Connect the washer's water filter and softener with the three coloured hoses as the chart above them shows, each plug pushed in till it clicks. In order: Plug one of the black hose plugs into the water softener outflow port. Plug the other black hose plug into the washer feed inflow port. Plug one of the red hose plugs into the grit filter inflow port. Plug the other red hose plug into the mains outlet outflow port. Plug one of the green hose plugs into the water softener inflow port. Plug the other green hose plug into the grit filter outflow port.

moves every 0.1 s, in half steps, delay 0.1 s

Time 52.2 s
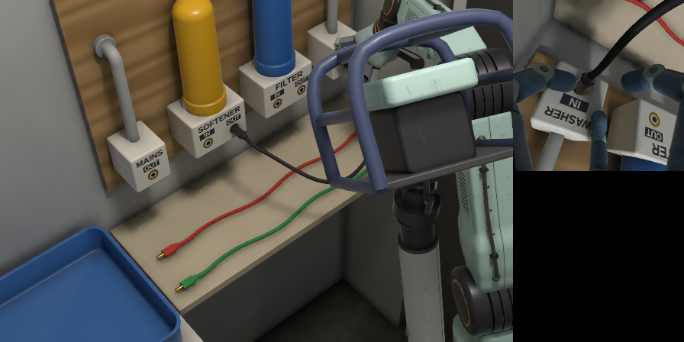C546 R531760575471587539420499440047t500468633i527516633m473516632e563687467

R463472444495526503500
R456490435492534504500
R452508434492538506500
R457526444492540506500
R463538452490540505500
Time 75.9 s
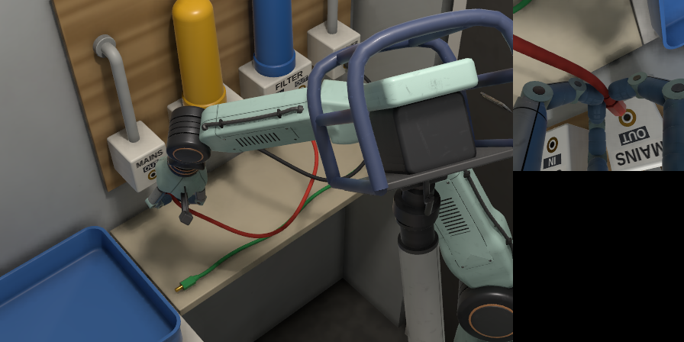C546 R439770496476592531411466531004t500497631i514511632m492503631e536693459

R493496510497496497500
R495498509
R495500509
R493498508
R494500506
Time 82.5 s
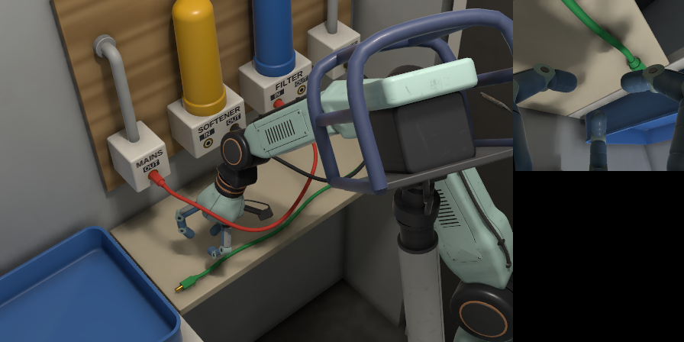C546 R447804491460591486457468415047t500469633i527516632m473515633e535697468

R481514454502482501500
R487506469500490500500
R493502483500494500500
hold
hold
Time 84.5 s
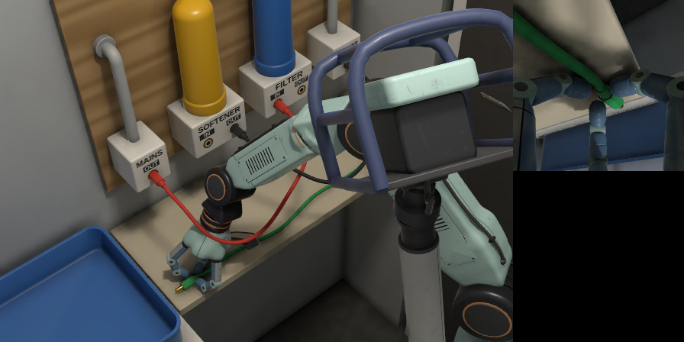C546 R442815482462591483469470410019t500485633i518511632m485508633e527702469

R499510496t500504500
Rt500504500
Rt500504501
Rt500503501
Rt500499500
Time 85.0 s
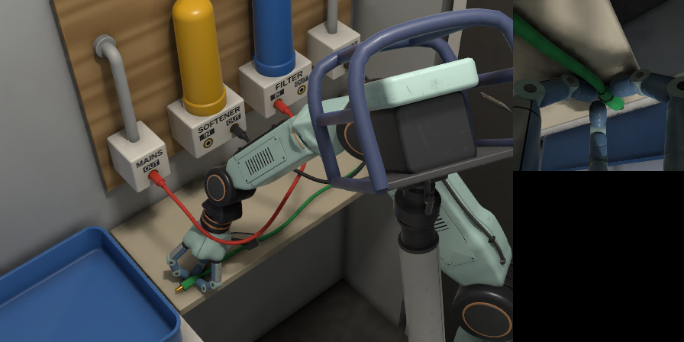C546 R442816481462591483469470410015t500491632i518511632m485508633e527702469

Rt500504496i490495495m510495494
Rt500511491i482490487m518490485
Rt500516488i476486480m524487479
Rm520491483
Rt500513491i479486482m518492485
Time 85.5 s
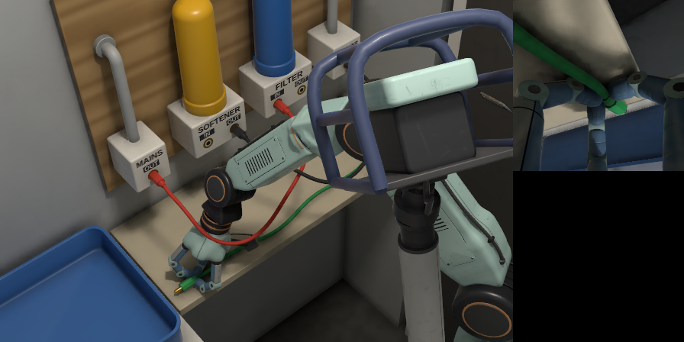C546 R442816481462591482469469410005t500496628i515510631m492502628e527702469

Ri479486482
Ri478486481
Rt500514490m519491484
hold
R498502499
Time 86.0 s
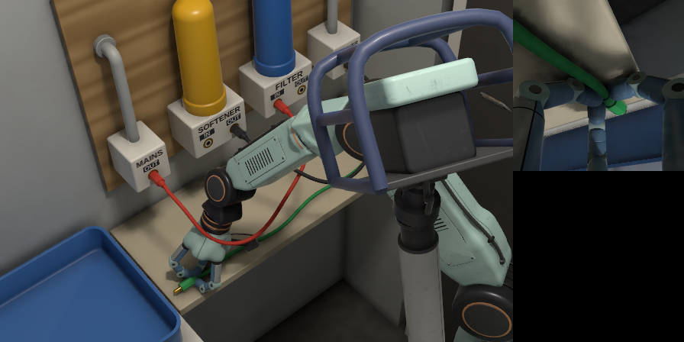C546 R442816481462591482469469410004t500496629i514510631m492503629e527702469

R497496510500506500500i478485480m519491483
R494488519500512500500t500514489
R492478531500518500500t500513490i479486482m518492485
R492472537500524500500t500510494i483488487m514494490
R493468542498530499500
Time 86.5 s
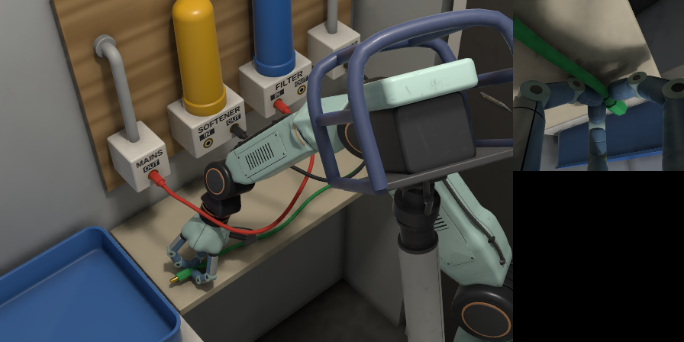C546 R441812487460591487457469415004t500496630i514511632m492503630e528702470

R493464542498534499500t500510493
R495462542498536499500
R498464539498538499500
R501462536498538499500
R504462533500538500500
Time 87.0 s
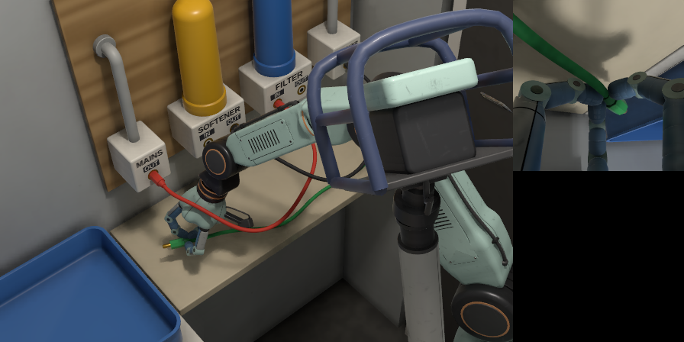C546 R440802499458591498431467436004t500496630i514511632m492503630e533699469

R510464528500536500500
R513462525498538499500
R516462522498538499500
R519460519498538499500m514493489
R522462516498538499500
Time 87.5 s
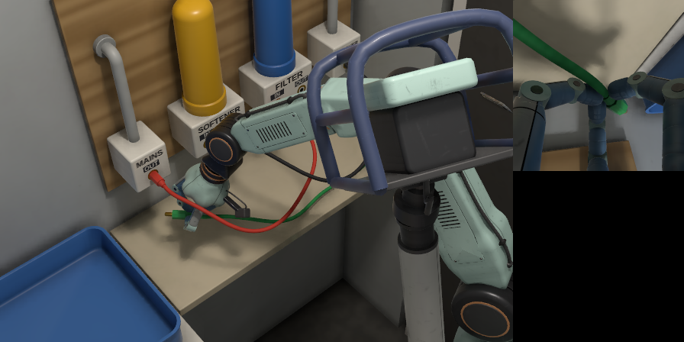C546 R444792506460591512413466464004t500496630i514511632m492503630e538694466

R525462512498538499500
R530462510498538499500
R533462509498538499500
R535464507496538499500
R537464508496538499500
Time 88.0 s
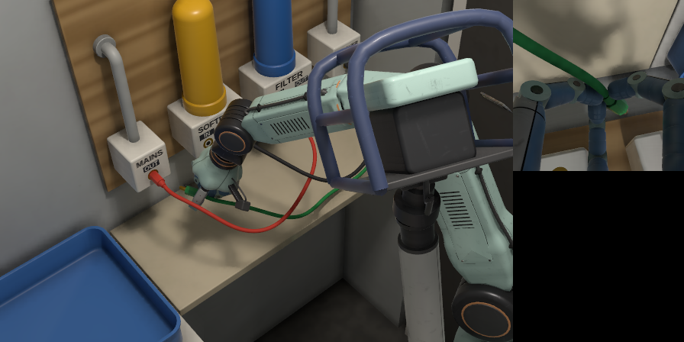C546 R452781509466591523406466498004t500496630i515511632m492503630e546690462

R539464510498536499500
R540464513498536499500
R537468516498532499500
R533470521498526499500
R523476520498518499500
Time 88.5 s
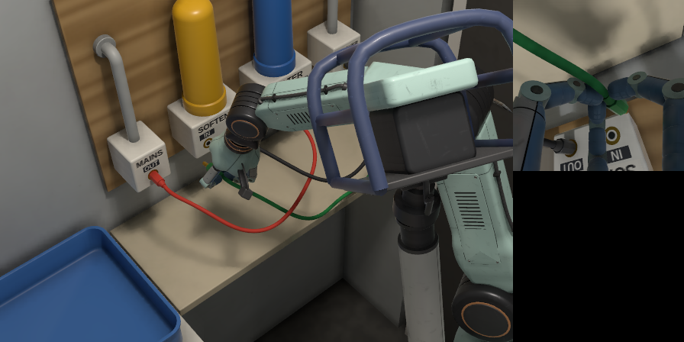C546 R463772513474592530410466527004t500496630i515511632m492503630e553687459

R515484518499514497500
hold
R503498503500502500500
hold
R500500500
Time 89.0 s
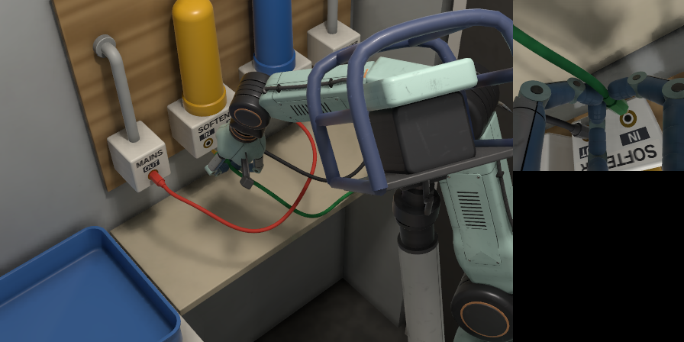C546 R465770515476592531412466532004t500496630i515511632m492503630e554687458

hold
hold
R496498505500504500500
R493498510502506501500
R492500512502506501500
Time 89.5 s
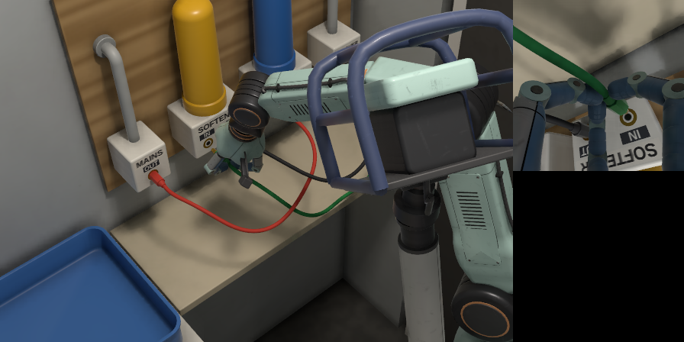C546 R464770517477592532412466534004t500496630i515511632m492503630e553687459

R492500512
R493498510500504500500
R493498508
R493500508
R493500508
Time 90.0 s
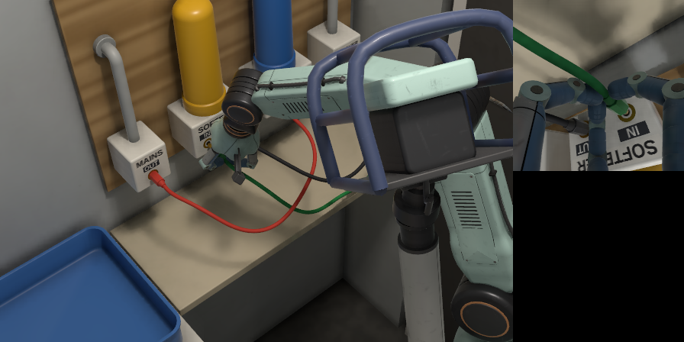C546 R462770519477592533414465536004t500496630i515511632m492503630e551688460

R494500506
R496500507
hold
R497500501
Rt500512491i480487483m516492486
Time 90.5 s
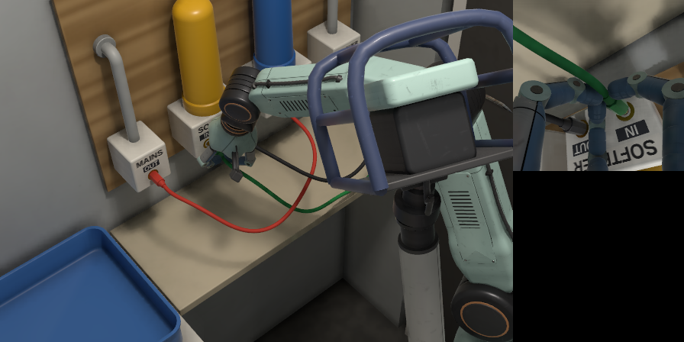C546 R462770521477592533414465536004t500496630i515510632m492503630e550689461

Rt500514489i478485481m518491484
Rt500515487i476484478m520490481
R496498505
R493496508
R491496510t500515488
R491498510
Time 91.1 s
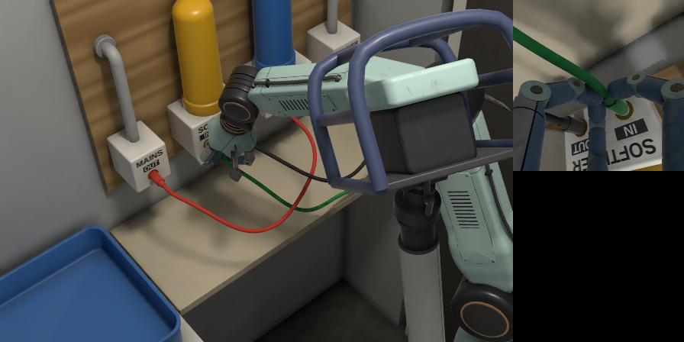C546 R461769521477592533414465536004t500496630i514510632m492503630e549689461

R493498510
R492500512
R489500515
R486500517
R486500517
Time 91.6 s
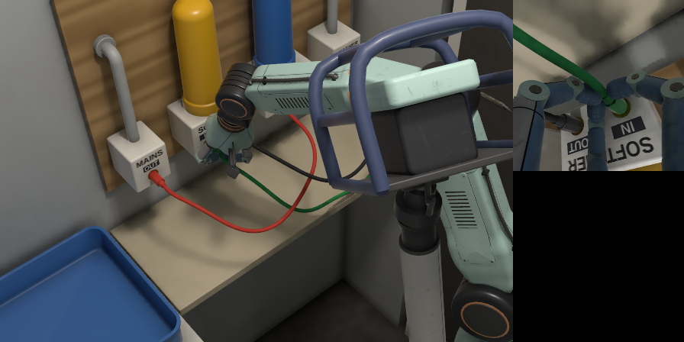C546 R460769523477592533413466536004t500495630i514509632m492502630e547690463

R486500517
R486502518
R497502503
hold
hold
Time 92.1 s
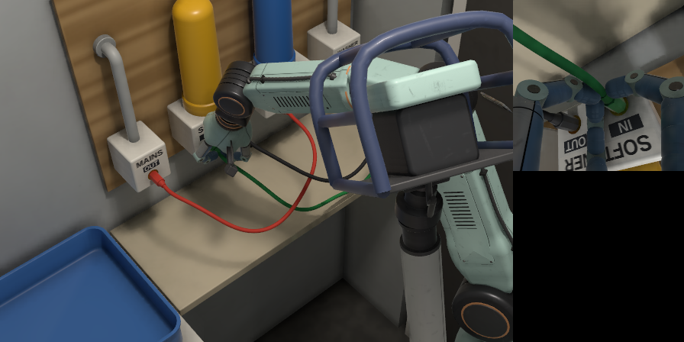C546 R460769523477591533413465536004t500495630i514509632m492501630e547690462

R496502505
hold
hold
R500502500
R503502497
R503500497500500500500
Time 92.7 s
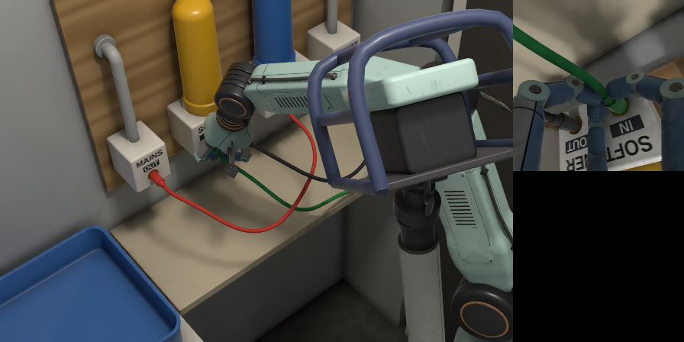C546 R460769523477591533414465536004t500496630i514510633m492502630e548689462

Rt500515489i478486480m519492483
Rt500511492i482488485m515494488
Rt500513491i480487483m517492486
R501502498t500513490i479486482m517492485
R500502500t500504495i486490488m510496491
Rt500488501i501498496m494505499
R500500500t500480501i511505499m482512502
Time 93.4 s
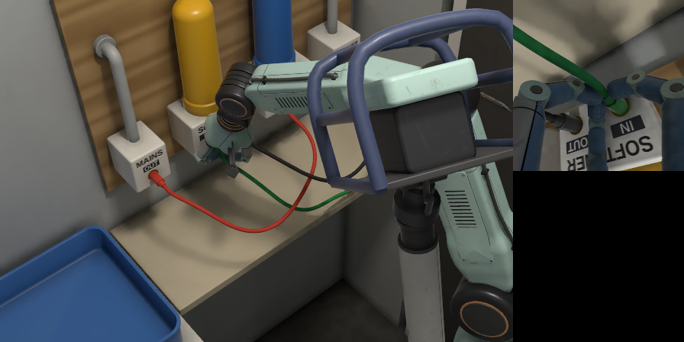C546 R460769523477591533414465536006t500494630i515509632m492502629e548689462

R501498498t500475503i513507500m482513503
R501492496t500481502i512506501m483513503
R503486499t500491501i505503501m487511502
R503478499t500498500m490509501
R503468497m493508501
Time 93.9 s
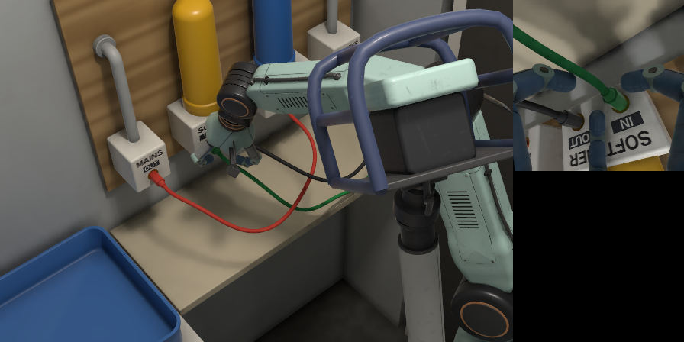C546 R461766522477591534414465537048t500468633i528516633m472515632e549689461

R508456501
R517450506500500500500
R533446515501502498500i499499500m498503501
R547444524499504496500m503498500
R559448532500506494500m505495500
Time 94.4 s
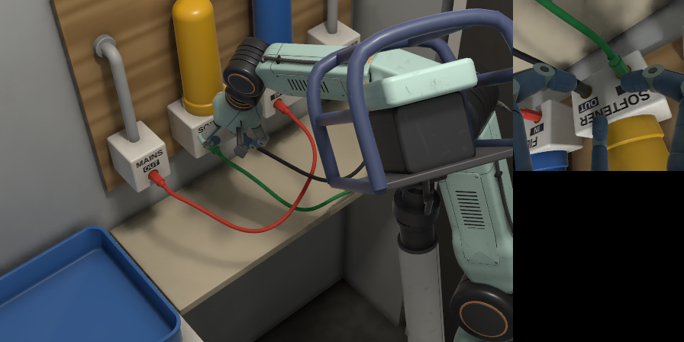C546 R468753524479592534414466538051t500469633i527515633m468521633e555686459

R567456538501508490500m505495500
R571468542501508490500
R571482546504508489500
R575494549504510487500
R573504549502510486500
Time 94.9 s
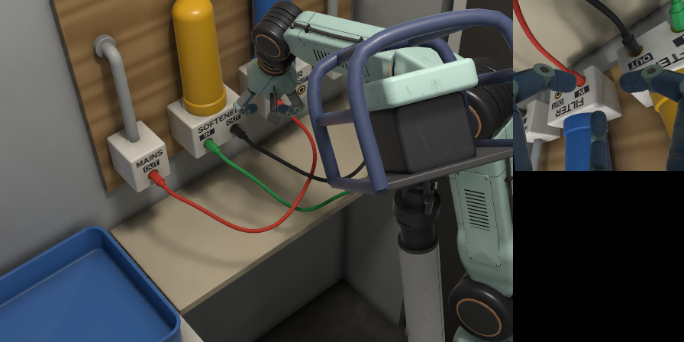C546 R488746536490593536414473544046t500469633i527515633m473516633e560685457

R570516550502508488500
R569528552502508486500
R564538548502510486500
R561546547502510486500
R555552545502508486500
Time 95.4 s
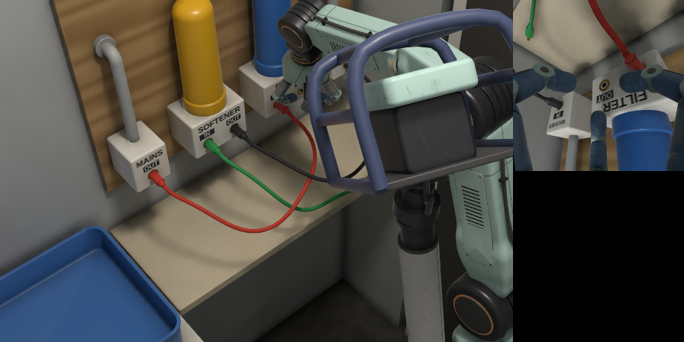C546 R505753548502593538415482550046t500469633i527515633m473516633e560685459

R552558542502508486500
R548566539502508488500
R545570536504506489500
R542572532504504489500
R540572527502504492500
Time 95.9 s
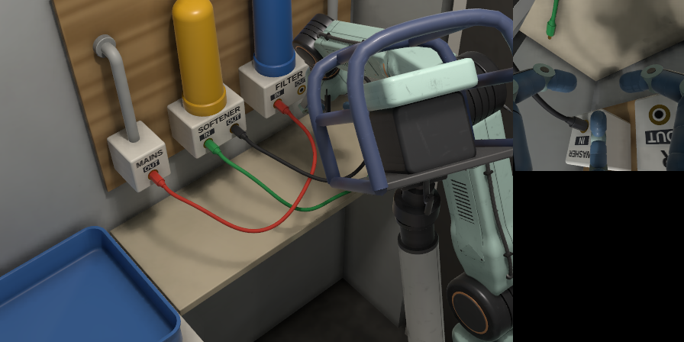C546 R520772560517591539417491555046t500469633i527515633m473516633e556689467

R540576526502502494500
R541578524
R542578520
R544576514503498499500
R548570509503496499500
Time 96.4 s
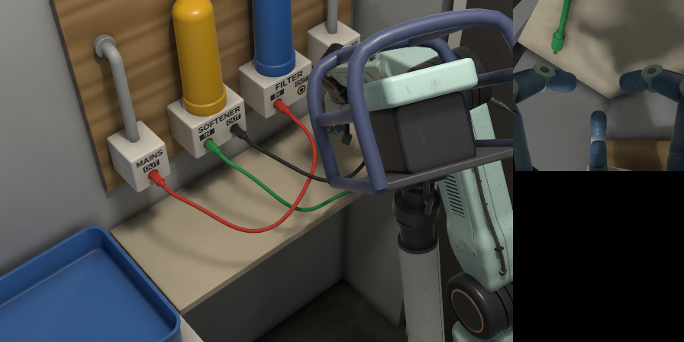C546 R532793566519590540417493556046t500469633i527515633m473516633e554692475

R553566506501496498500
R554552503500496500500
R551536499500496500500
R544520495
R532512493
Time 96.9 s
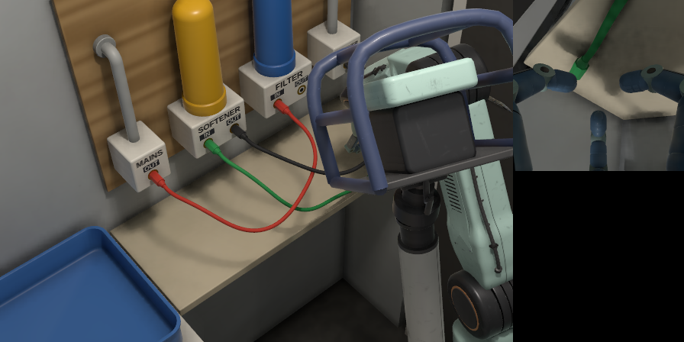C546 R545806566519590540415494553046t500469633i527515633m473516633e555694479

R518504497
hold
hold
hold
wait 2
R501510504502498501500t500503500i496498500m505497500
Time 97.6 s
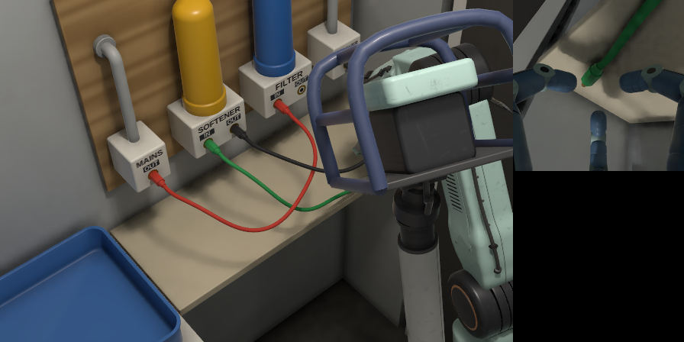C546 R548807566519589540415494553046t500469633i527515633m473516633e556693479

R502522507
R502530507i496498500m505497500
R501532504t500505500i496498500m505497500
R501526503t500506500i496497500m505497500
R502520501i496497500m505497500
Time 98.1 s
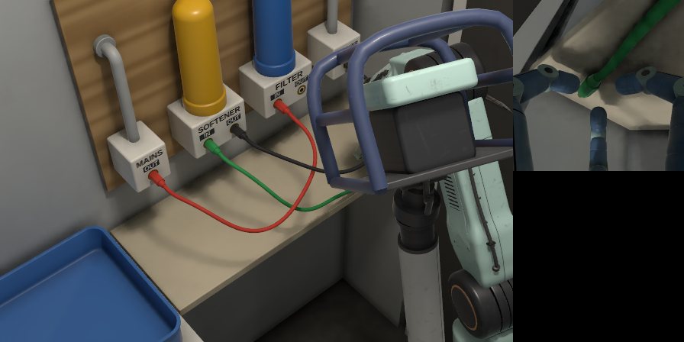C546 R548813568519589541415494552034t500474633i521512633m480512633e554696483

R500512500t500503500i496497500m505497500
R500510500t500503500i496498500m505497499
Rt500503500i497498501m505497500
R506508502t500504500i497498501m505497500
R506508502t500504500i498497501m504497500
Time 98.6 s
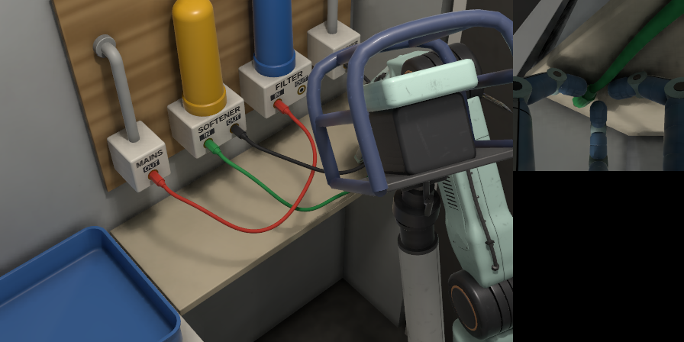C546 R547815567518590541415494552019t500480633i514510632m487508633e554697484

R504510501t500500499i498497501m501499500
R503510503t500499500i498497501m500499499
R503510503i498497501
Ri498497501
Ri498497502
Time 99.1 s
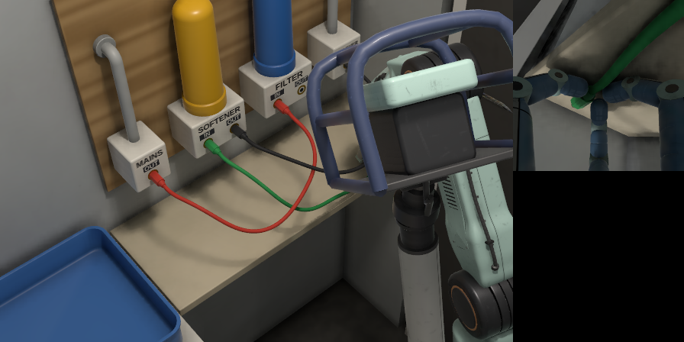C546 R547816567518590541415493552014t500480633i508507631m488508633e554697484

R506508502i499497502
Ri498496502
Ri498496501
Rt500509496i495494495m509494494
Rt500516490i487490485m518489485
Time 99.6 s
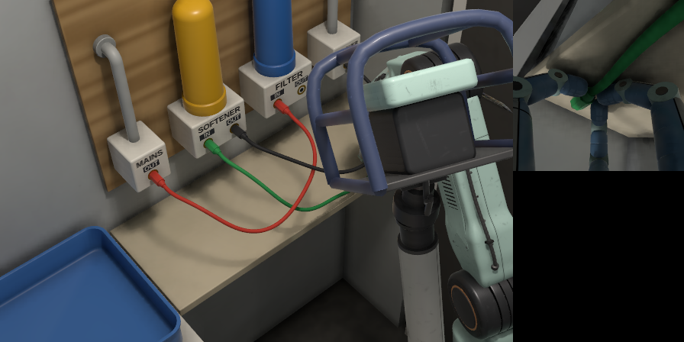C546 R547816567518590541415494552010t500480633i503504632m488508633e554697485

Rt500521486i482487478m524485477
Rm521486479
Rt500520486i481487479
Rm521486479
R502504501i481487478
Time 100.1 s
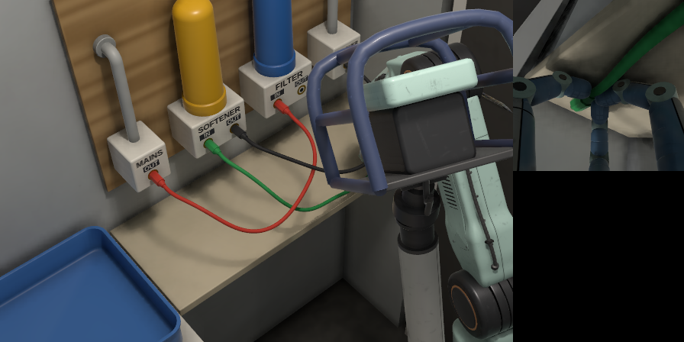C546 R548816567518589541415494552005t500484632i502504631m492506631e554697485

R492496499t500520486i480486478
R478486497m522486479
R465468493t500519487i481487480m520486481
R453452489t500516490i485489485m517488486
R448440485
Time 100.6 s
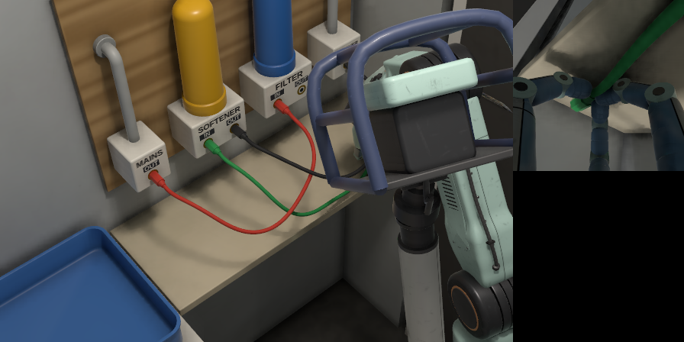C546 R543812567519589541415494552004t500484633i503504632m493506632e553696482

R447430483500498500500
R449426482500490500500t500517488i483488482m518488483
R457430482498482499500t500519487i481487480m520487481
R471446486499474497500t500520485i479486477m521485478
R478460489501466498500t500521484i478485475m522485476
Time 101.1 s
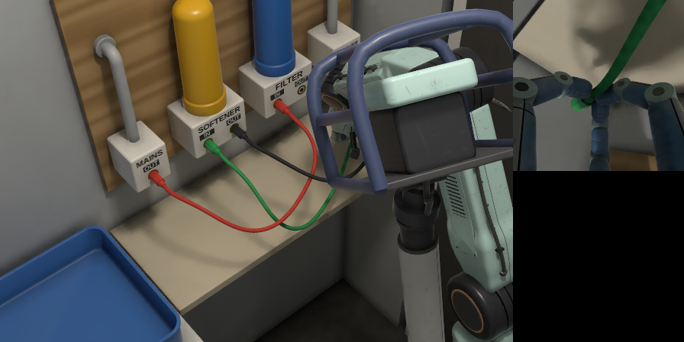C546 R529793562515589543410494544004t500484634i503504632m493506632e555690470

R484468491499464497500
R486470491498462499500
R486470491498462499500
R489472490501462498500
R487474489501462498500
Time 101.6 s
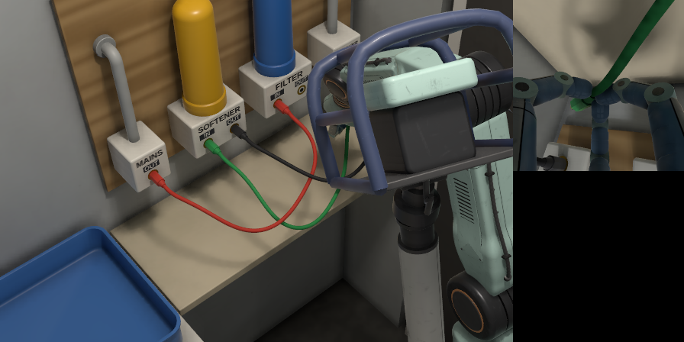C546 R524784559501589545401496510004t500485633i503504632m493506632e560686463

R486474491498462499500
R486474491498462499500
R486474491499462497500
R485476489499462497500
R482476490501462498500
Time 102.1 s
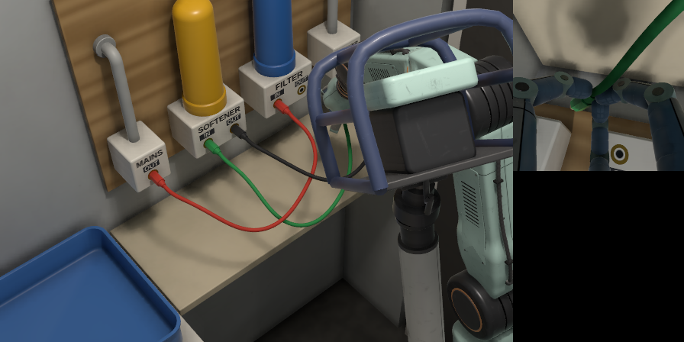C546 R520777556487590542403498475004t500485633i503504632m493506632e563685458

R480476489501462498500
R479478487499464497500t500519485i480486477m521486478
R477482486498470499500t500516489i484488483m517488484
R477486486498474499500
R480490489500480500500
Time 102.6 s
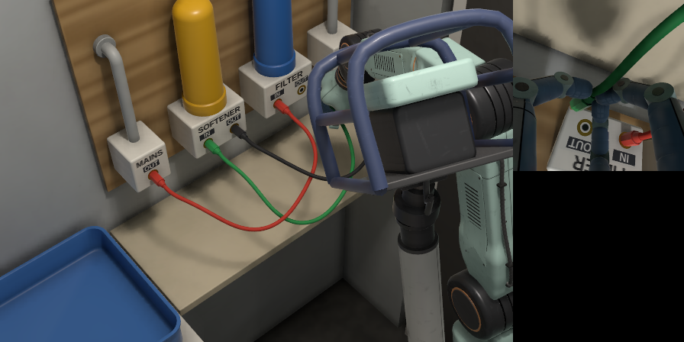C546 R514771553476590536416499445004t500485633i503504632m493506633e563684456

R485494493500486500500
R490498497
hold
hold
hold
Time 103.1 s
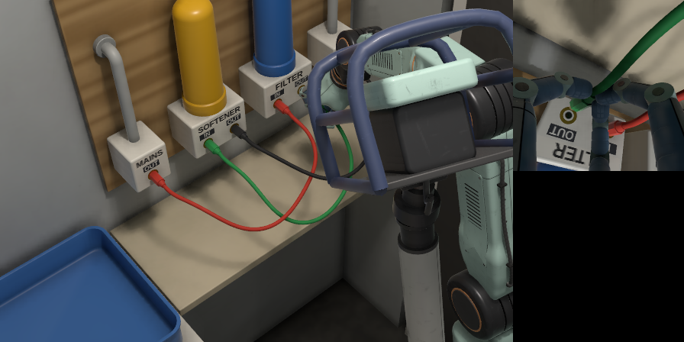C546 R511770551473590534421499438004t500485633i503504633m493507633e563684457

R498498506500494500500
R494494511500488500500
R494494513502486501500
R494496513502486501500
R493498510
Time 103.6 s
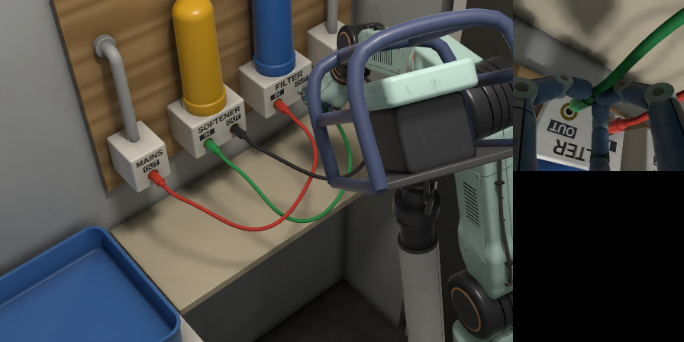C546 R510769553470590532427500432004t500485633i503504633m493507633e562685459

R493498510
R493500508
R496500507
R496500507
R494500506
